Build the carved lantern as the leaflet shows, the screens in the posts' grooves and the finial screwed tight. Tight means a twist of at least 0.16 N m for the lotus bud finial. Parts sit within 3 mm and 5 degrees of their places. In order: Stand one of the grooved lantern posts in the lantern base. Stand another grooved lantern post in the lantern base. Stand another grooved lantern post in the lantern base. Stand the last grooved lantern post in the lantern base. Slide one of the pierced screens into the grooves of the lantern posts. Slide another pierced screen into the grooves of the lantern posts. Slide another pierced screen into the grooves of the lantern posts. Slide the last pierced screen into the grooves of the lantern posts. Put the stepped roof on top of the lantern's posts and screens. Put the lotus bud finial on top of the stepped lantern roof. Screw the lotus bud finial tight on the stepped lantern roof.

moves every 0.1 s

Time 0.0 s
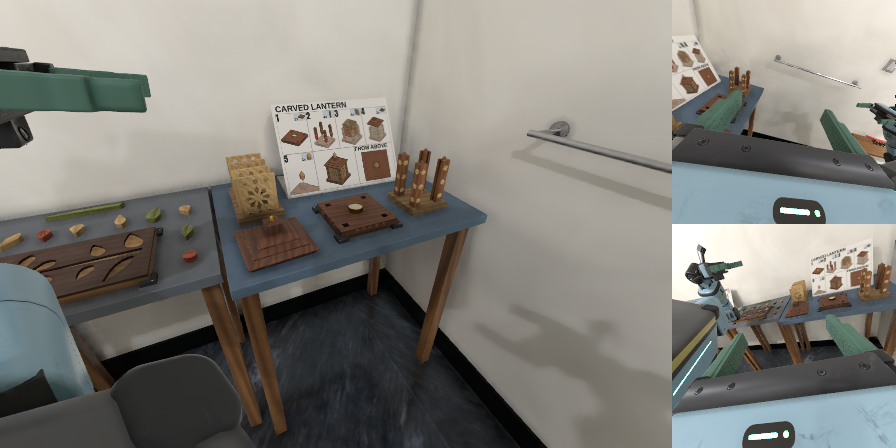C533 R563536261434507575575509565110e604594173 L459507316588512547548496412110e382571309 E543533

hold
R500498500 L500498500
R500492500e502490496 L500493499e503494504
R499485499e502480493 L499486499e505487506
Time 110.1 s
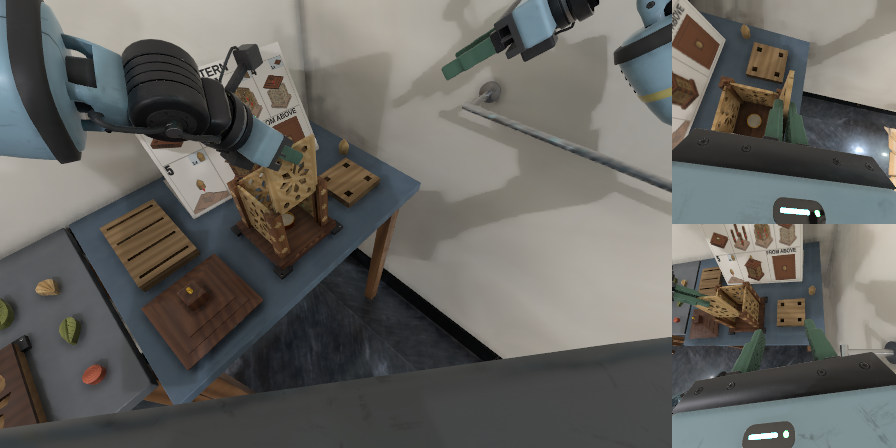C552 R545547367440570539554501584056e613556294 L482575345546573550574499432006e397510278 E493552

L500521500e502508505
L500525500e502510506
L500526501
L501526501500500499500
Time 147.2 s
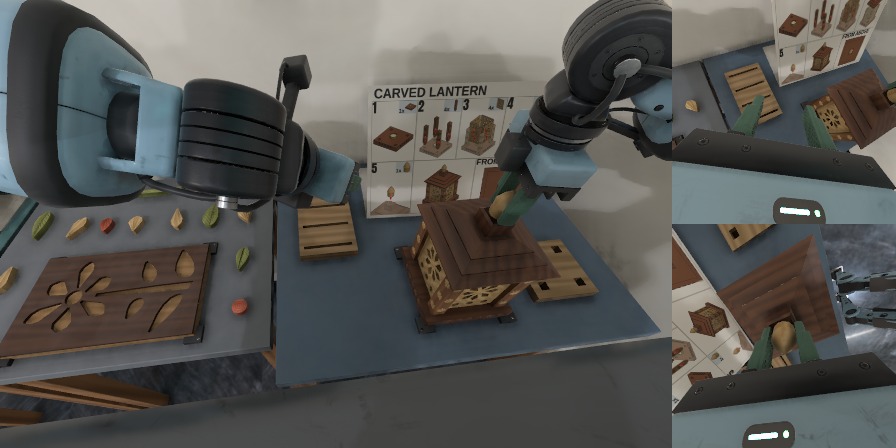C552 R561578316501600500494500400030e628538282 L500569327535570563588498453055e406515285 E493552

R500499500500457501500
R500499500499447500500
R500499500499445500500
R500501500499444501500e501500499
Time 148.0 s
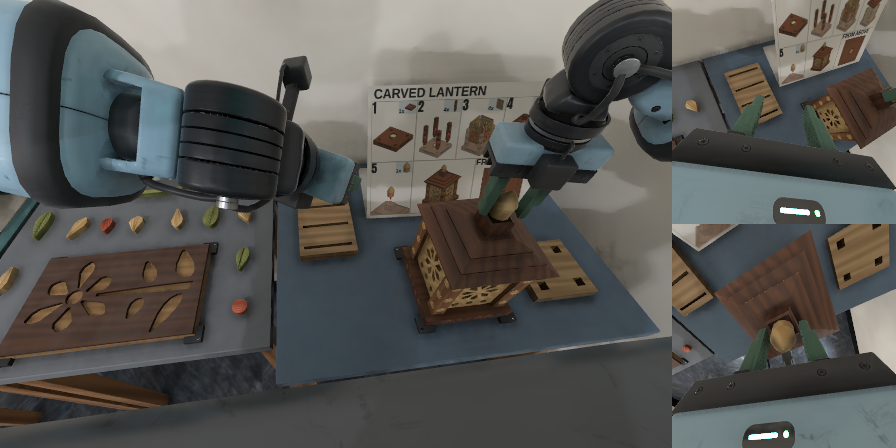C552 R561578317501600500600499497042e628540282 L500569327535570563588498453055e406515285 E493552

R500500499500445500500e500500500
R500500500499444501500
R500499500499445501500
R500500500500445500500
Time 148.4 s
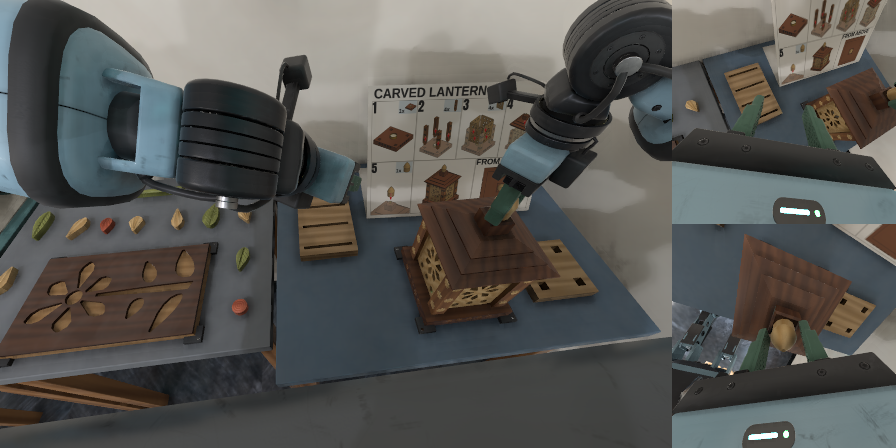C552 R561578316501600500570500572042e628541282 L500569327535570563588498453055e406515285 E493552

R500500500500445500500e500500500
R500500500499445501500
R500500500499445501500
R500501500500445500500
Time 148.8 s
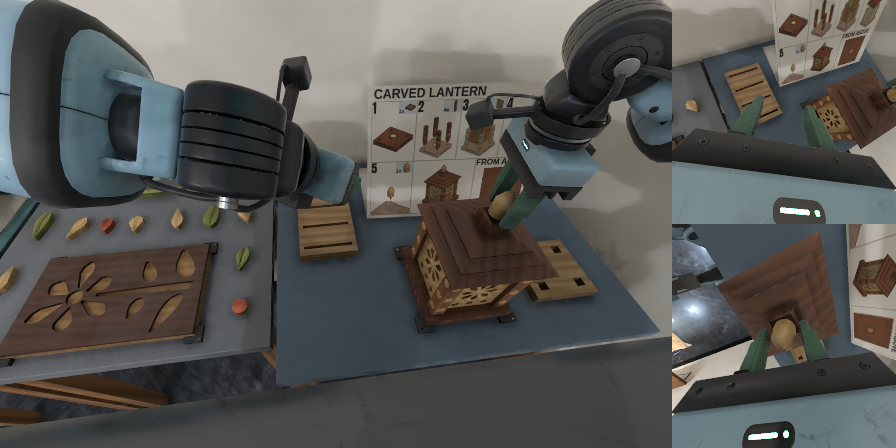C552 R561578317501600500495500600042e628542282 L500569327535570563588498453055e406515285 E493552

R500500500500445500500e499500501
R500500500499445501500
R500500500499445501500
R500500500500445500500
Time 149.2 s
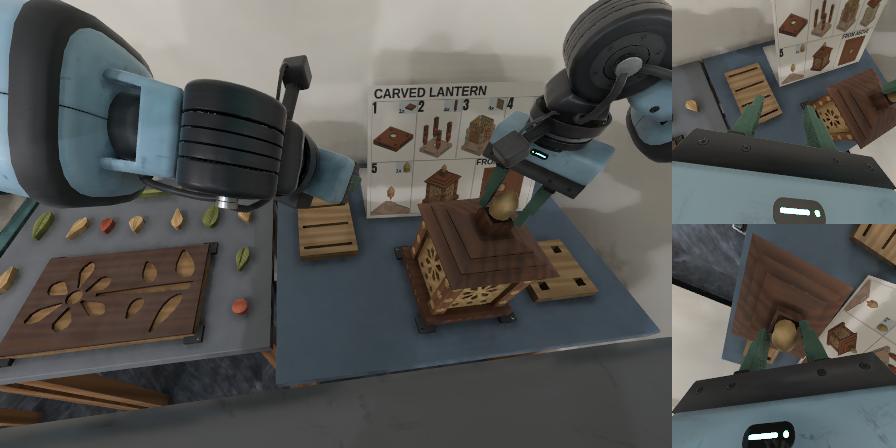C552 R561578316501600500423501564042e628542282 L500569327535570563588498453055e406515285 E493552

R500500500500444500500e500499500
R500500500499445501500
R500500500499445501500
R500500500500444500500
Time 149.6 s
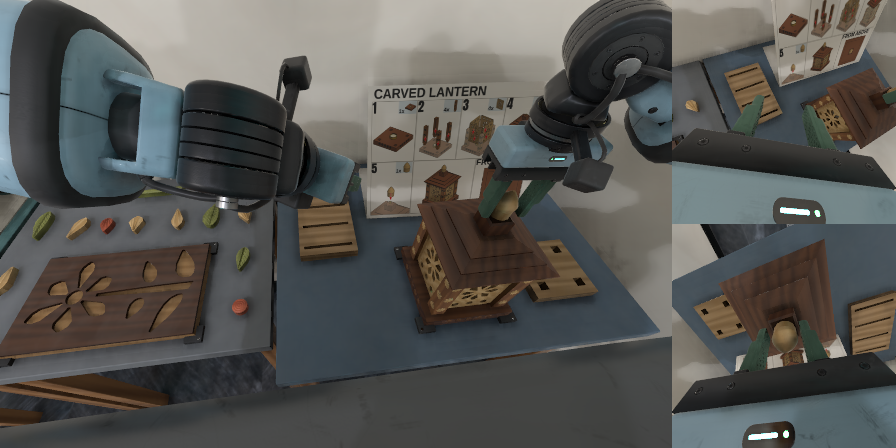C552 R561578317501600500401501487042e628543283 L500569327535570563588498453055e406515285 E493552

R500500500500445500500
R500500500500445500500e500499500
R500500500500449501500
R500500500500468500500
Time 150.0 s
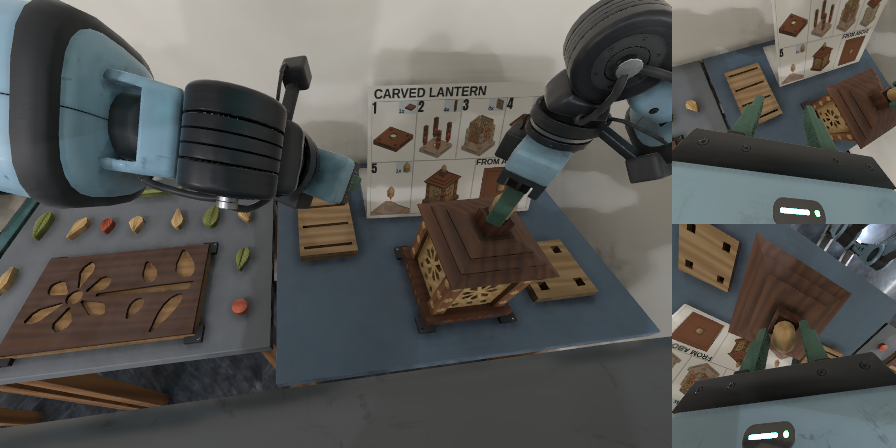C552 R561578316500600500437500422042e628543283 L500569327535570563588498453055e406515285 E493552

R500500500500488500500
hold
R500500500500500500491
hold
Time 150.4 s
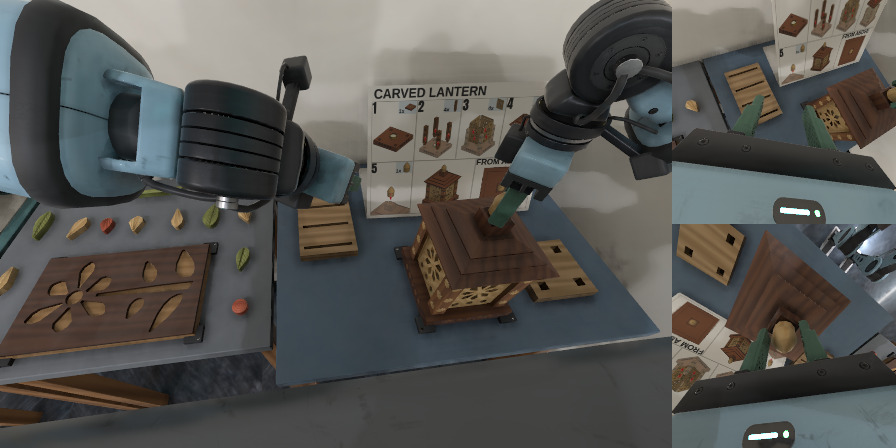C552 R561578317501600500441501419034e628544283 L500569327535570563588498453055e406515285 E493552

hold
R500500500500501500491
hold
hold
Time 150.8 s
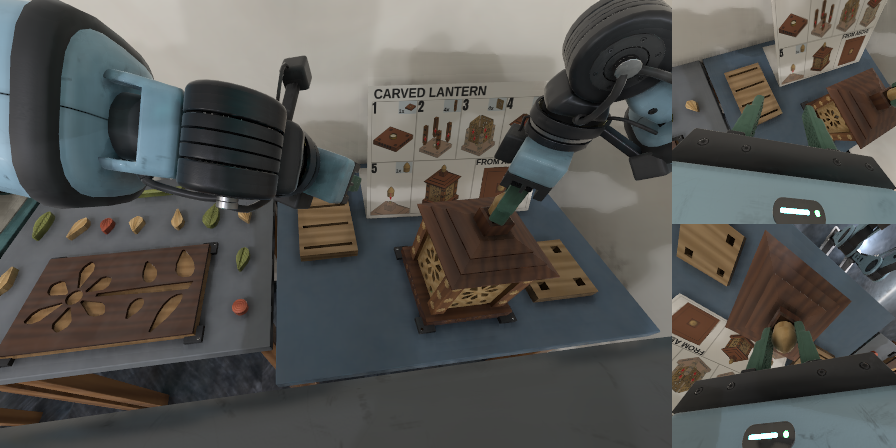C552 R561578317501600500440501420030e627544283 L500569327535570563588498453055e406515285 E493552

R500500500500503500500
R500500500500522500491
R500500500500544500500
R500500500500554500500
